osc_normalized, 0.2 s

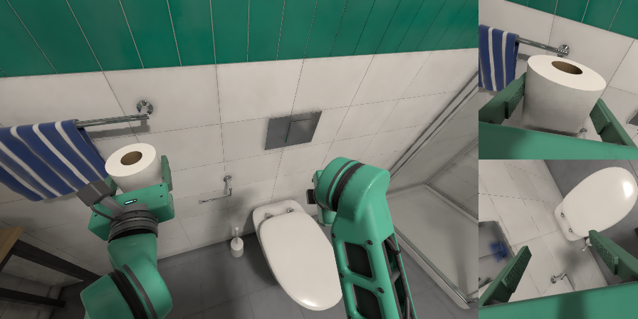R 549 -229 998, 48 -26 -84, -87 1 -50, 104. L 537 218 1141, 93 37 -1, 37 -93 0, 91. Base. Head 0 42. Camera 283 0 1393, 74 0 -67, 0 -100 0

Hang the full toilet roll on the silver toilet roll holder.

[0.000, 0.000, 0.000, 0.000, 0.000, 0.000, -1.00, -0.001, -0.003, -0.001, 0.000, 0.000, 0.000, -0.67, 0.000, 0.034, 0.058, 0.000, 0.000]
